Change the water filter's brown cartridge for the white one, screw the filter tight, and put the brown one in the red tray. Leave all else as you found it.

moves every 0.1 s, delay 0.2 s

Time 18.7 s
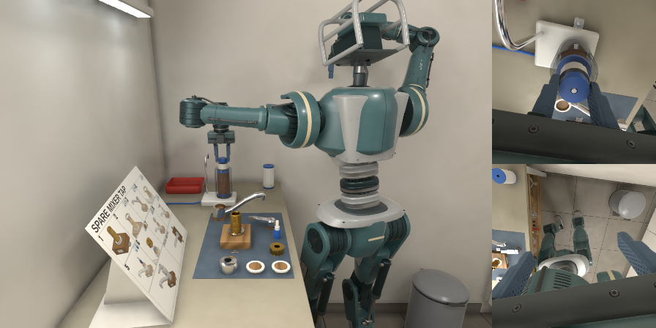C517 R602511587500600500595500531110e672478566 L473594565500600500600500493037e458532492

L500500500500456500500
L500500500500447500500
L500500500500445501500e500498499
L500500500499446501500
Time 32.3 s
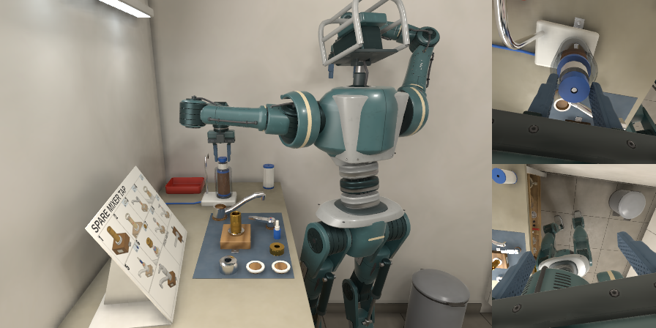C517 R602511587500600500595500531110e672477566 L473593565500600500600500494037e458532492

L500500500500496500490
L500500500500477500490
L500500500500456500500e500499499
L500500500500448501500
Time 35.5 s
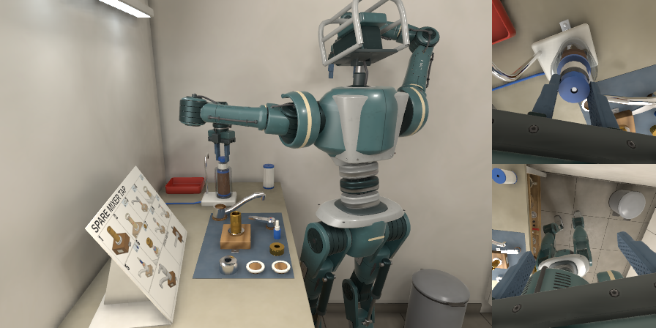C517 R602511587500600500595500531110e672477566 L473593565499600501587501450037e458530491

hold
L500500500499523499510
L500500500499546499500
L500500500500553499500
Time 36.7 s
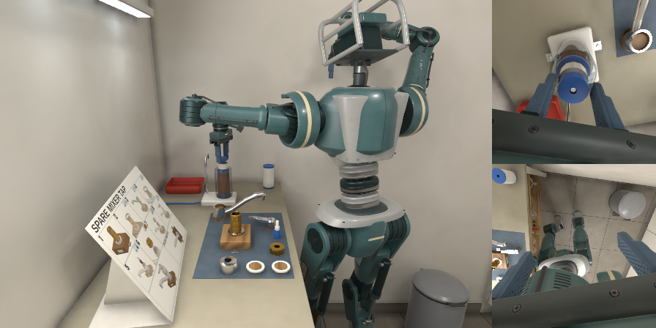C517 R602511587500600500595500531110e672477566 L473593565500600500436500423047e458531492

L500500500501553499500e501498501
L500500500501553500500
L500499500501553500500
L500500500500554500500
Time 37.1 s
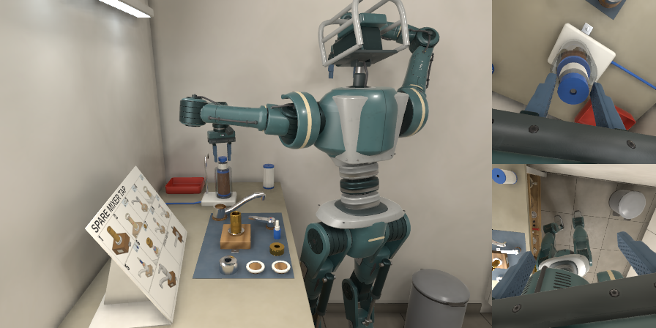C517 R602511587500600500595500531110e672478566 L473593565500600500400500494047e458531492

L500501500500554499500
L500500500500553499500e500498500
L500500500500553500500
L500500500501553500500
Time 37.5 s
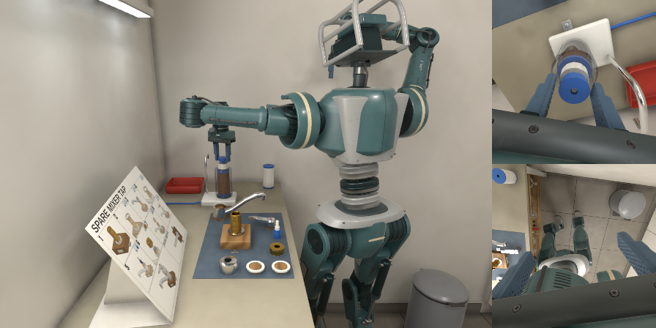C517 R602511587500600500595500531110e672478566 L473593565500600500428500569047e458531492

L500500500501553499500
L500500500500553499500
L500500500500553500500e500498500
L500500500500553500500
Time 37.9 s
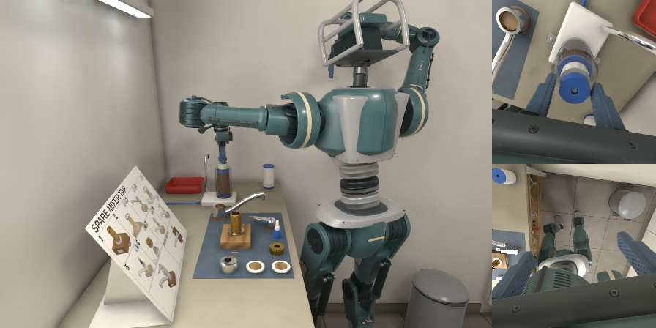C517 R602511587500600500595500531110e672478566 L473593565500600500501500600047e458532492

L500500500500553500500
L500500500500554499500
L500500500501553499500
L500500500501553500500e500499498
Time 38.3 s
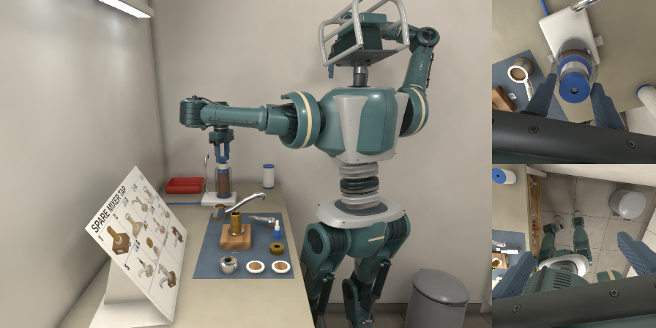C517 R602511587500600500595500531110e672478566 L473593565500600499574500568047e458532492

L500500500500549500500
L500500500500531500500
L500500500500511500500
hold
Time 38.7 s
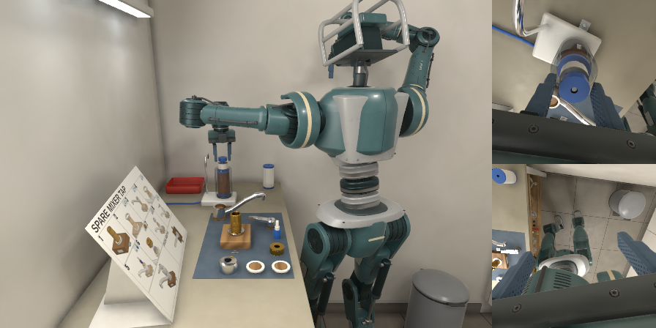C517 R602511587500600500595500531110e672478566 L473593565500600500600500508047e458532492

L500500500500500500460
L500500500500500500460
L500500500500499500460
L500500500500499500463
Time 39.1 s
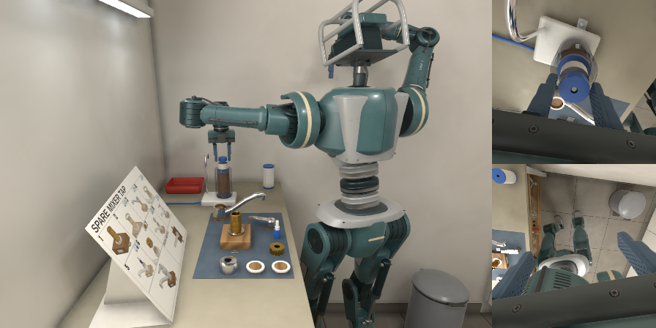C517 R602511587500600500595500531110e672478566 L473593565500600500600500506037e458532492

L500500500500496500500
L500500500500478500500
L500500500500459500500
L500500500500450500500e500498499
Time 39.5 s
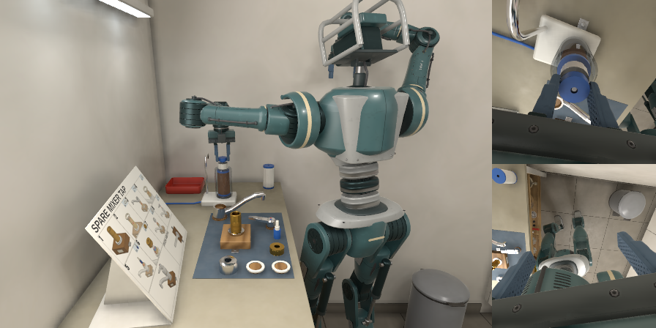C517 R602511587500600500595500531110e672478566 L473593565500600500598500521036e458532492

L500500500499449500500
L500500500499449501500
L499500500499449501500
L499500500499449501500e500498499
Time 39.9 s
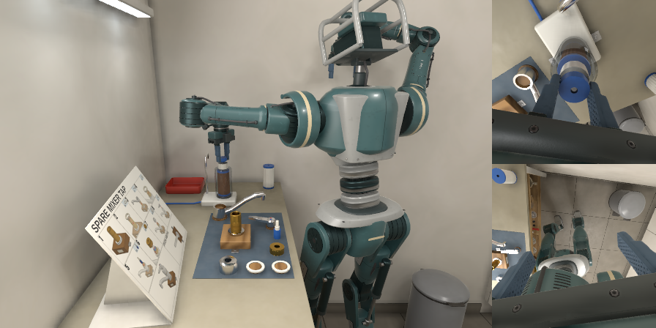C517 R602511587500600500595500531110e672477566 L473593565500600500555500583036e458532492

L499500499499449501500
L499500499499449501500
L499500499499449501500
L499500499499449501500e500497500
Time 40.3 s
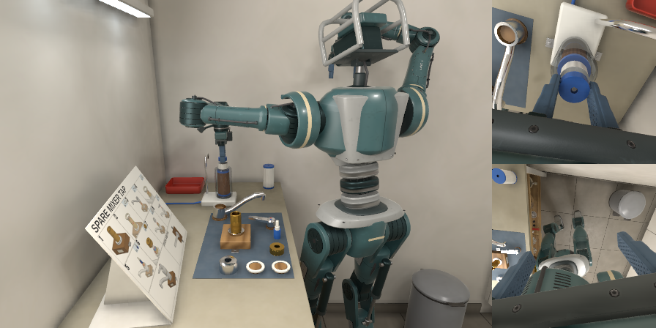C517 R602511587500600500595500531110e672478566 L473593565500600501480499598036e458532491

L499500499498449500500
L499500499498449500500
L500500499499449501500
L500500499500449501500e500499498
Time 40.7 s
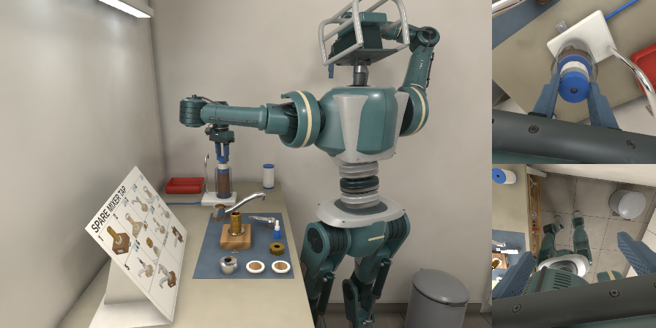C517 R602511587500600500595500531110e672477566 L473593565500600500417500555036e458531492

L500500499500452500500
L500498499499470500500
L500496499
hold
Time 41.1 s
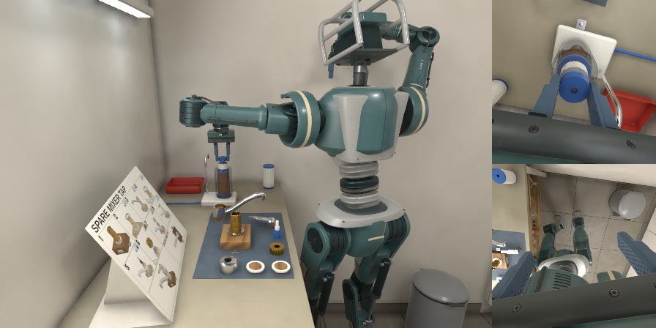C517 R602511587500600500595500531110e672477566 L473592565500600500400500494036e458531492

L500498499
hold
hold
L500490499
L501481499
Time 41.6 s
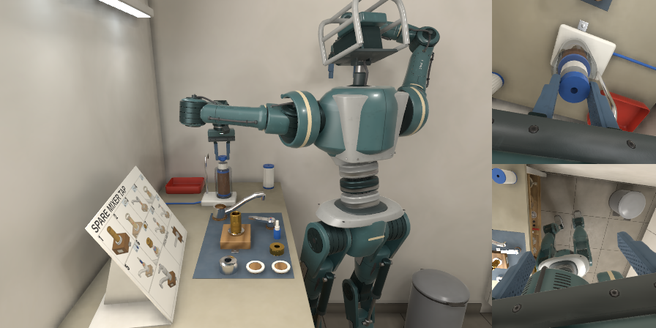C517 R602511587500600500595500531110e672477566 L473591565500600500400500493036e458531492

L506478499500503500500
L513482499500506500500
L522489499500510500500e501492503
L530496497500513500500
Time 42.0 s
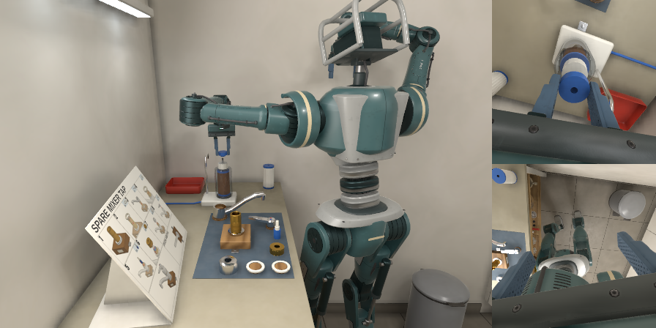C517 R602511587500600500595500531110e672477566 L475584565500600500400500496037e458529492

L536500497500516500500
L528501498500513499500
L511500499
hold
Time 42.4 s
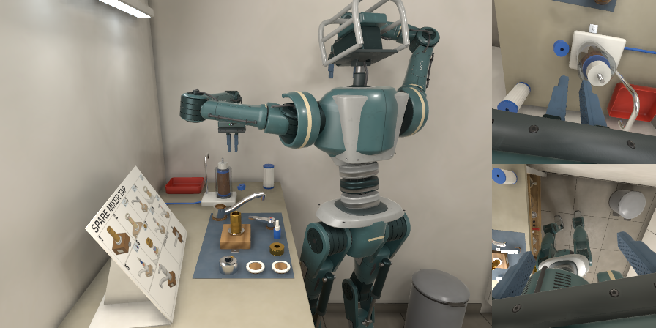C517 R602511587500600500595500531110e672477566 L488582563499600500401499516008e458527495

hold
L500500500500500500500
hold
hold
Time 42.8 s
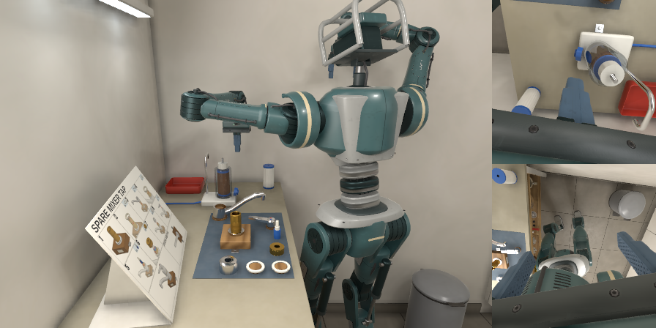C517 R602511587500600500595500531110e672477566 L490582563500600500402500518000e458527495

L502503500499503501510
L504506500498507501511
L506509499496511502500
L508511499495514503510
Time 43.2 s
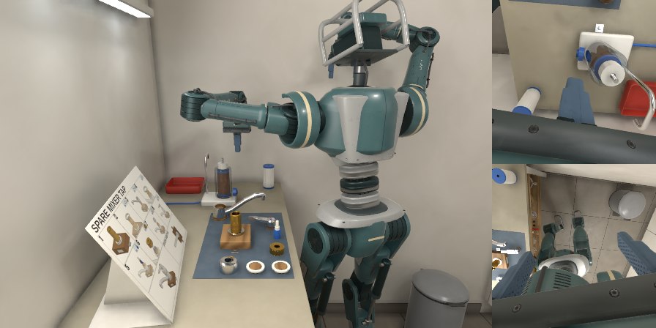C517 R602511587500600500595500531110e672478566 L490583563499600499402499522004e459527496

L509512499495516503500
L509512499495517503507
L508512499495516503500
L507513499495516503507
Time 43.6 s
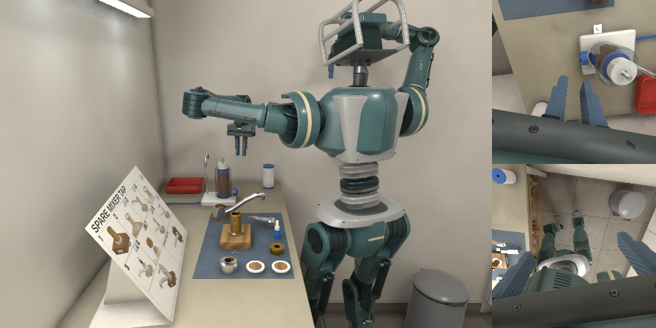C517 R602511587500600500595500531110e672478566 L494588563494600492410498543023e459525504

L506513500495516503500
L505513500495516503506e505496518
L504513500496516504500
L503513500496516505505
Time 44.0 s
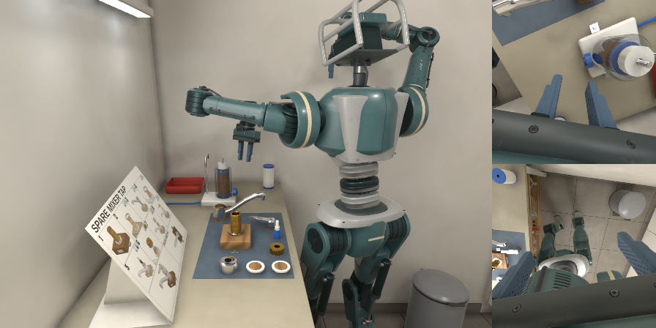C517 R602511587500600500595500531110e672478566 L497594563486598487423498564037e461525512

L501514500496516505500
L499514500497516504504
L497514500497516505500
L496515500497517505503
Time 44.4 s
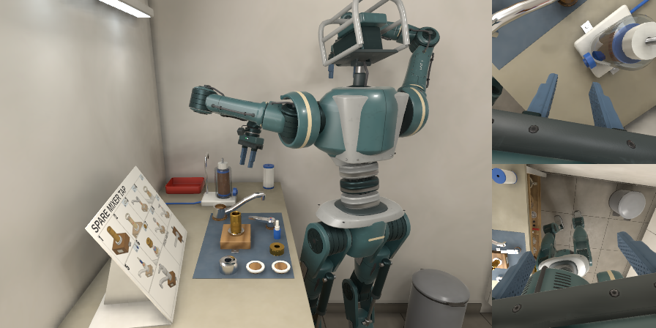C517 R602511587500600500595500531110e672478566 L498600563475596486442497582047e463525518

L496515501498517505500
L495515501498516506504
L494514502499516506500
L494515501499516506503
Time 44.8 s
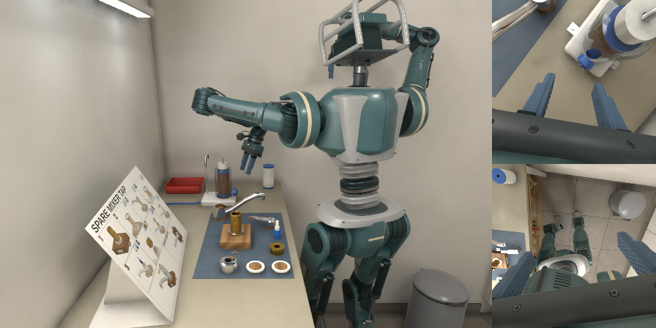C517 R602511587500600500595500531110e672478566 L496607563464593490465497594054e464527523

L494515501498516506500e500513505
L494514501498516506503e498517501
L494514501498515505500e499512501
L495513502498514505500e499512501
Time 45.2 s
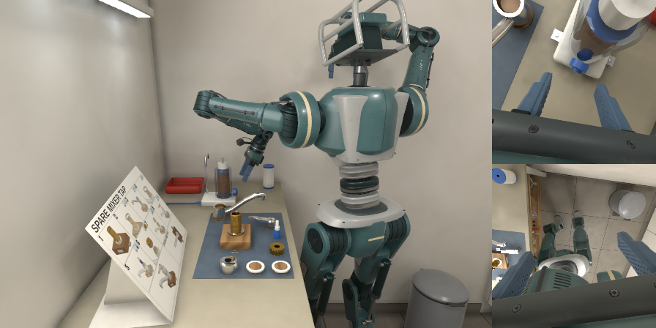C517 R602511587500600500595500531110e672477566 L493613564454589497490498599060e465532525

L496510502499511504500
L498507500500507503500
L499503500500504501500
hold
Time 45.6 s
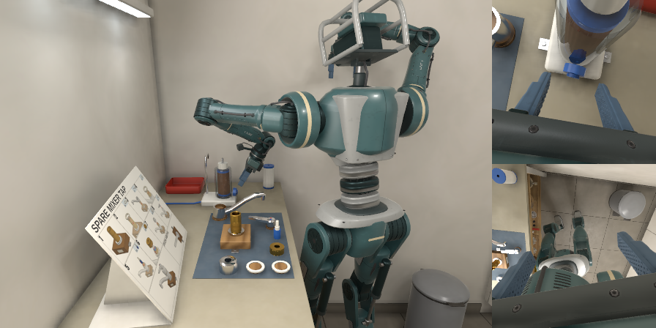C517 R602511587500600500595500531110e672478566 L491618564448585505509500600060e465536526

L500500500500500500500
hold
L499501500500500500497
L496507500e498508496
L492513501500500500493e496514494
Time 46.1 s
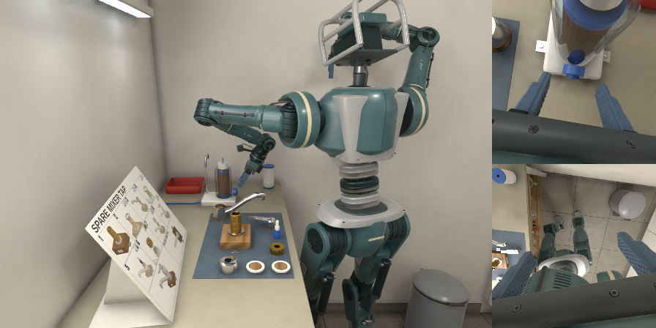C517 R602511587500600500595500531110e672478566 L491619564447585506511500599060e465536525

L489517501e498513494
L489519501
L491516501
L493512501
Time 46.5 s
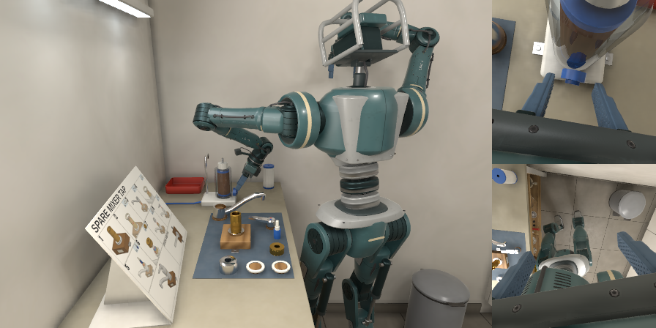C517 R602511587500600500595500531110e672478566 L487625565447585506511500599051e464541523

L494509500
L495507500
L497504500
hold
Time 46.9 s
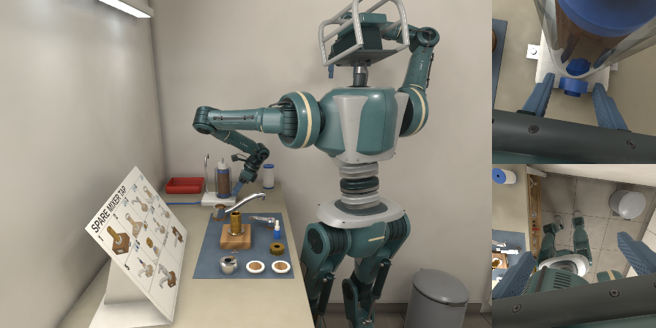C517 R602511587500600500595500531110e672478566 L484630565447585506511500599051e463543523

hold
L500500500500500500460
L500500500500500500460
L500500500500500500460
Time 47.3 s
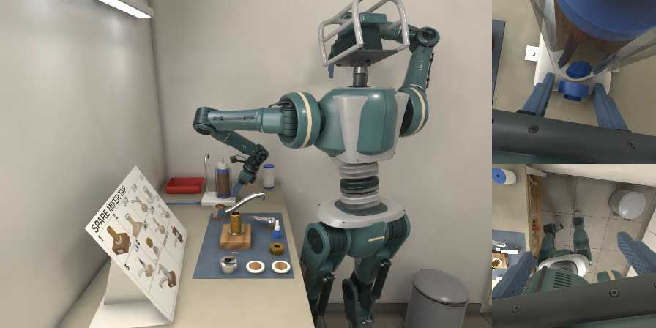C517 R602511587500600500595500531110e672478566 L484631565447585506511500599047e463543523

L500500500500500500462
hold
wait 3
L508495501
L517491501500501500500
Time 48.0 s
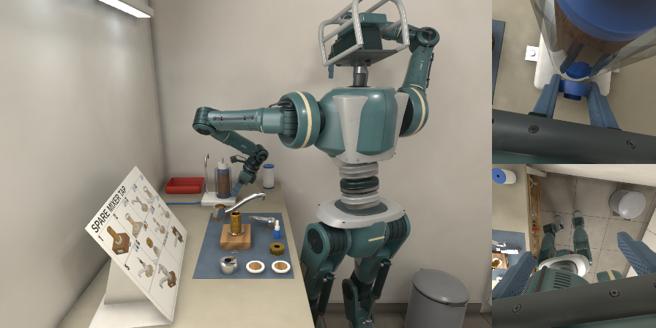C517 R602511587500600500595500531110e672478566 L484631565447585506511500599036e463543523

L527493500500503500500
L536497501500507499500
L543502501499509499500
L547505501499510499500
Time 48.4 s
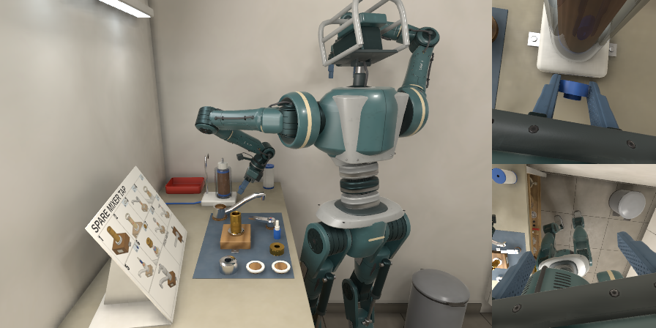C517 R602511587500600500595500531110e672478566 L495628565448585509517500599036e467544529

L548506501500511498500
L546507501500511498500
L540506501500509499500
L532507501500507499500
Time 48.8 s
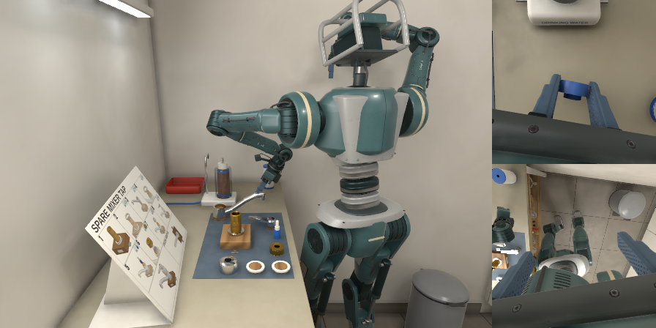C517 R602511587500600500595500531110e672478566 L516631566452586517533500595036e477550543

L519511500500504499500
L508516500500502499500
L502514500500501500500
L500509499
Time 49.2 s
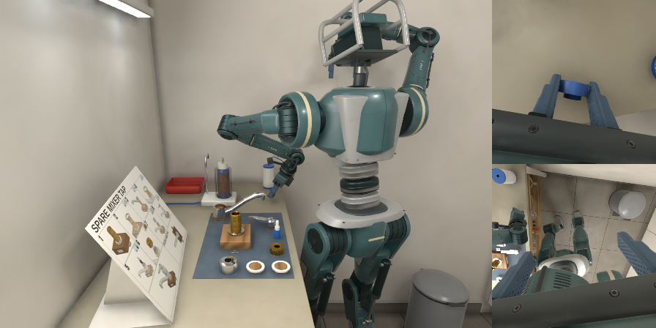C517 R602511587500600500595500531110e672478566 L526636566454587520539500592036e483555549

L500504500
L500502500
hold
hold
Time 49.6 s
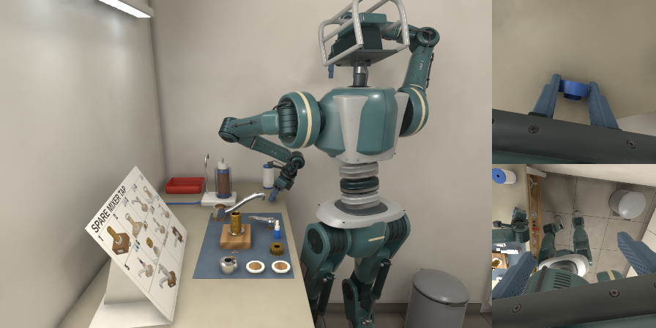C517 R602511587500600500595500531110e672478566 L526638566454586520540500592036e484557549

L500501500500500499514
hold
hold
hold
L500500500499500499500
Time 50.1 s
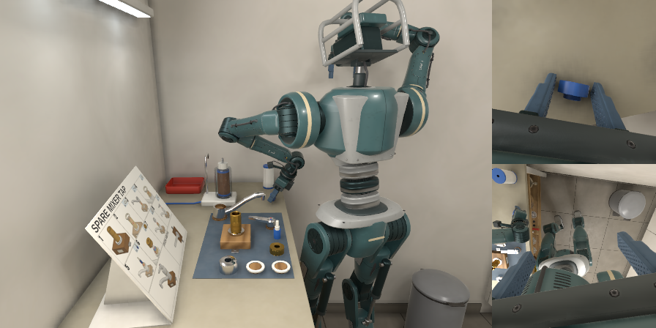C517 R602511587500600500595500531110e672478566 L526638566454587520540499592050e484557549

L500500500498500496500
L500500500496500492500
L500500500495500488500e483488486
L500500500494500485500
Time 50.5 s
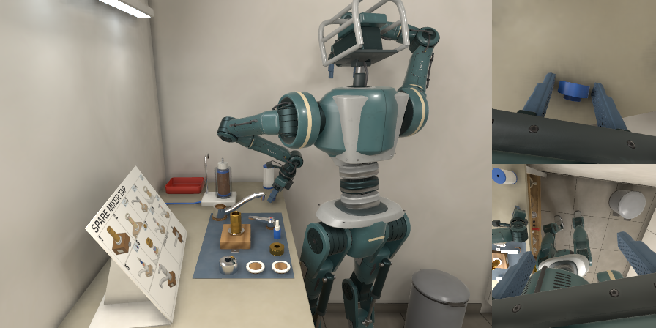C517 R602511587500600500595500531110e672478566 L526638566460590517540500592050e481556546

L501501499493500485500
L501501500494500485500
L500500500494500484500
L500500500493500484500
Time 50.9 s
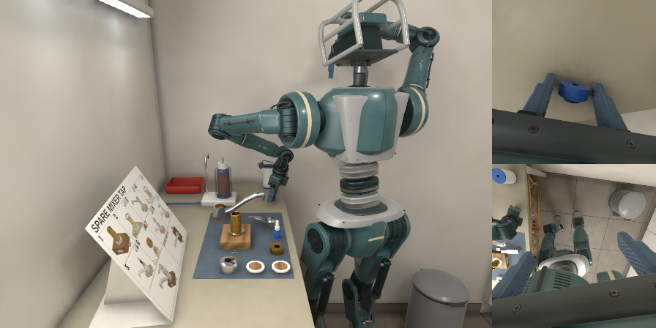C517 R602511587500600500595500531110e672478566 L526639566481598508540500592050e473551538

L501500500493500484500
L501501500494500484500
L501501500494499484500
L501500499493500485500
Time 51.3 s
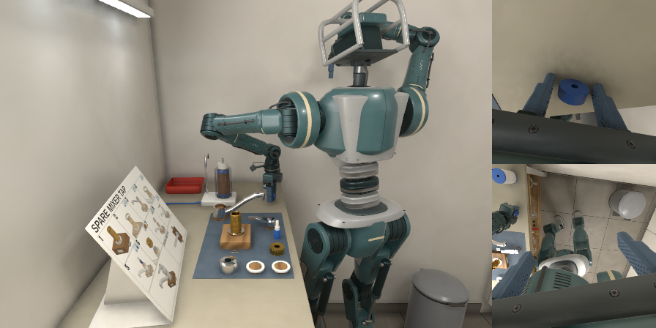C517 R602511587500600500595500531110e672478566 L526639566509600496540500592050e467550529

L501500500493500485500
L500500500494500484500
L500500499494500484500
L501500500494500485500
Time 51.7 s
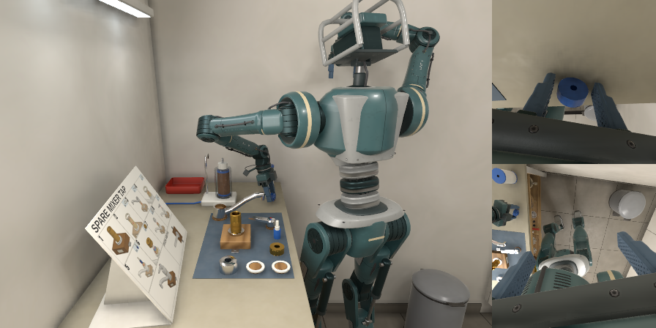C517 R602511587500600500595500531110e672478566 L526639566530595487540500592050e465552524

L501499500494500486500
L501499500495500488500
L501500500496500491500
L501500499498500495500
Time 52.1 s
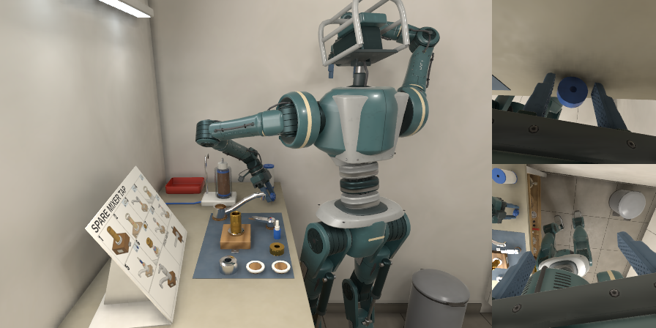C517 R602511587500600500595500531110e672478566 L527639566550584479539500592050e465555521

hold
hold
hold
L501500500500500500496
L502500499500500500460
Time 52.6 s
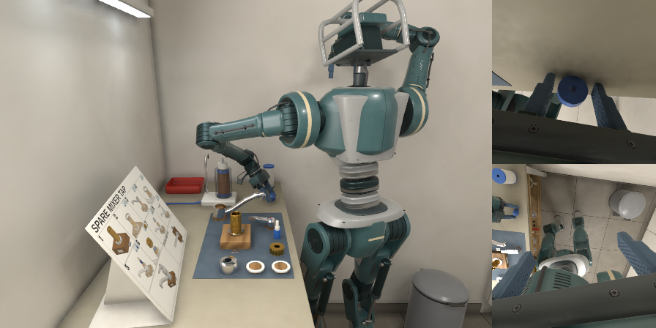C517 R602511587500600500595500531110e672478566 L527639565553582478539500592050e465557521

L502501498500500500460
L500501499500500500463
hold
hold
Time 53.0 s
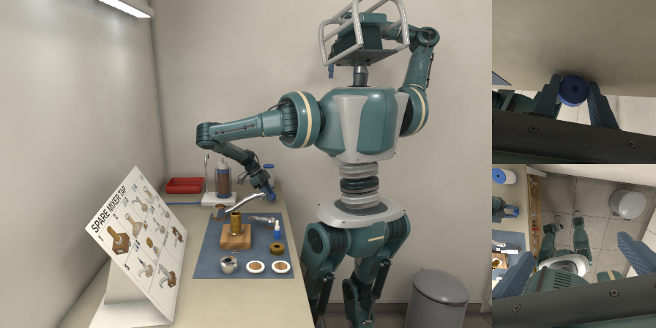C517 R602511587500600500595500531110e672478566 L527638565553582478539499592036e465557521

hold
L499499500501500504500
L499496500502499508500
L500493500504499511500e498485503
L499492501506498515500
